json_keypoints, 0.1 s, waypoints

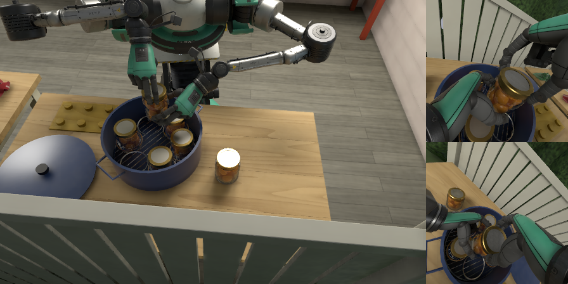R 427 -115 241, 0 2 -100, 100 -2 0, 66, tips 15 7 124, 24 89 125, 6 88 125, -10 43 56, -22 42 51. L 433 -105 167, -23 -82 -53, -97 26 1, 71, tips 14 -3 124, 23 -89 125, 6 -89 125, -10 -43 56, -22 -42 51. Base. Camera 1079 -38 854, -58 9 -81, 13 99 2
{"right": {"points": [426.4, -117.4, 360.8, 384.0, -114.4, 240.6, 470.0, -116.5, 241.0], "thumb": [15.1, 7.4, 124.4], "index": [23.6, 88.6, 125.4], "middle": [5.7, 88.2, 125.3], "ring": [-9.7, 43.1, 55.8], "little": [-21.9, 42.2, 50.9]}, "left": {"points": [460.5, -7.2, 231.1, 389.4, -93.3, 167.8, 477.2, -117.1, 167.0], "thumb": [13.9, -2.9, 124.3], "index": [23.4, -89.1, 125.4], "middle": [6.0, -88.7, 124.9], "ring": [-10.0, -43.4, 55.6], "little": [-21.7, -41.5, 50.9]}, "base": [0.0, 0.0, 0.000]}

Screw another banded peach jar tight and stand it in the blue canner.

{"right": {"points": [424.3, -110.8, 363.3, 402.5, -81.8, 243.5, 446.1, -138.7, 243.2], "thumb": [18.3, 42.0, 118.0], "index": [21.6, 66.3, 123.5], "middle": [6.4, 69.2, 121.8], "ring": [-10.4, 41.9, 56.6], "little": [-21.6, 42.3, 51.0]}, "left": {"points": [463.3, -6.6, 232.5, 399.2, -94.4, 168.9, 473.2, -114.4, 168.1], "thumb": [19.9, -52.9, 113.3], "index": [22.4, -67.1, 124.4], "middle": [6.0, -66.7, 120.9], "ring": [-10.1, -43.7, 55.4], "little": [-21.1, -41.0, 51.4]}, "base": [0.0, 0.3, 0.000]}
